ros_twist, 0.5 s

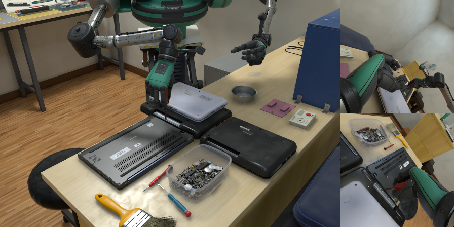R 491 -72 96, -11 1 -99, 84 -53 -11, 9, tips 15 33 124, 24 58 125, 6 56 125, -10 43 56, -22 42 51. L 363 211 207, 37 -93 -2, -93 -36 -3, 42, tips 15 -18 124, 23 -75 126, 6 -75 125, -10 -40 66, -21 -39 60. Base. Camera 1373 -137 584, -85 8 -51, 11 99 -2

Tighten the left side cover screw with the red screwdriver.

right_twist: {linear: {x: 0.000, y: 0.004, z: 0.005}, angular: {x: -0.01, y: 0.01, z: 1.86}}
right_gripper: {position: 0.001}
right_thumb: {thumb_x: 0.000, thumb_y: 0.000, thumb_z: 0.000}
right_index: {index_x: 0.000, index_y: 0.000, index_z: 0.000}
right_middle: {middle_x: 0.000, middle_y: 0.000, middle_z: 0.000}
right_ring: {ring_x: 0.000, ring_y: 0.000, ring_z: 0.000}
right_little: {little_x: 0.000, little_y: 0.000, little_z: 0.000}
left_twist: {linear: {x: 0.000, y: 0.000, z: 0.000}, angular: {x: 0.00, y: 0.00, z: 0.00}}
left_gripper: {position: 0.042}
left_thumb: {thumb_x: 0.000, thumb_y: 0.000, thumb_z: 0.000}
left_index: {index_x: 0.000, index_y: 0.000, index_z: 0.000}
left_middle: {middle_x: 0.000, middle_y: 0.000, middle_z: 0.000}
left_ring: {ring_x: 0.000, ring_y: 0.000, ring_z: 0.000}
left_little: {little_x: 0.000, little_y: 0.000, little_z: 0.000}
cmd_vel: {linear: {x: 0.000, y: 0.000}, angular: {z: 0.000}}
